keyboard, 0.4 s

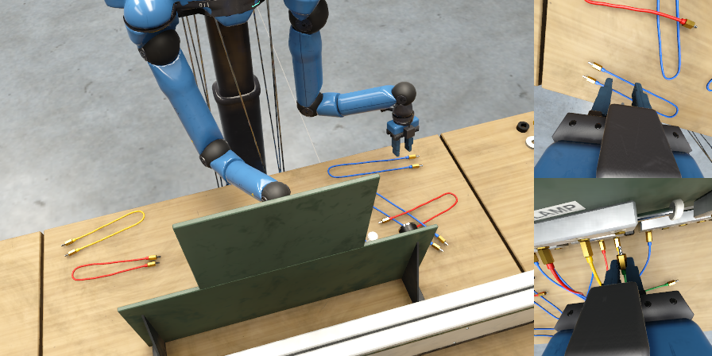R -19 1290 627, 8 95 -30, -97 0 -25, 15. L 389 1340 1036, 10 97 -24, -91 0 -41, 37. Base. Camera 1473, -5 82 57, 100 6 0

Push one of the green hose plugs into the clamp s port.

R> a1 r1 s16 x15
